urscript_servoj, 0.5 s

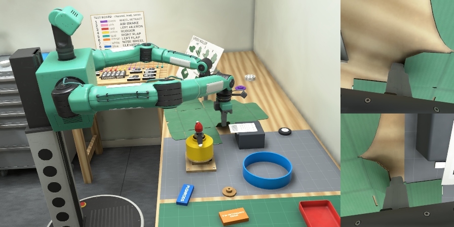R joints 95 20 -108 66 -79 79 -137, 730 -137 51, -1 -1 -100, 1 -100 1, 0. L joints 84 31 -93 69 87 -83 38, 728 235 12, 0 1 -100, 0 -100 -1, 0. Torso joints 607. Base. Camera 347 -1496 809, 9 89 -44, 99 -13 -7
servoj([1.6644, 0.3504, -1.8795, 1.1437, -1.3745, 1.3708, -2.3878]) # right
rq_move(255) # right
servoj([1.4701, 0.5493, -1.6195, 1.2013, 1.5158, -1.4435, 0.6609]) # left
rq_move(255) # left
set_torso([0.607])
set_base([0.000, 0.000, 0.0000])

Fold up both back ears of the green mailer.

servoj([1.6203, 0.2639, -1.8197, 1.0848, -1.3395, 1.3276, -2.3556]) # right
servoj([1.4693, 0.5466, -1.6184, 1.1980, 1.5183, -1.4421, 0.6575]) # left
set_base([0.000, 0.000, 0.0001])
